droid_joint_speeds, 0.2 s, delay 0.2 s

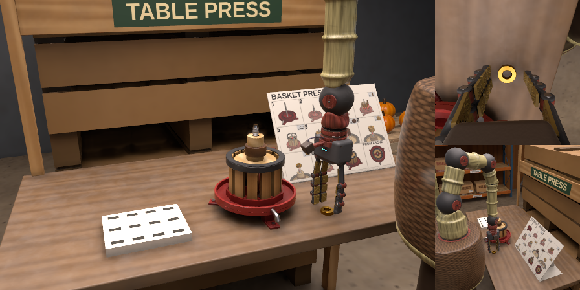R joints -30 22 70 89 1 -2 112, 325 172 36, 0 0 -100, -99 -12 0, 58. Torso joints 421. Base. Camera -473 778 526, 89 -33 -32, -35 -94 -2

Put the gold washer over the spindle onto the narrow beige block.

[0.00, 0.00, 0.01, 0.00, -0.01, -0.01, 0.01, 0.79, 0.000, 0.000, 0.000, 0.00]
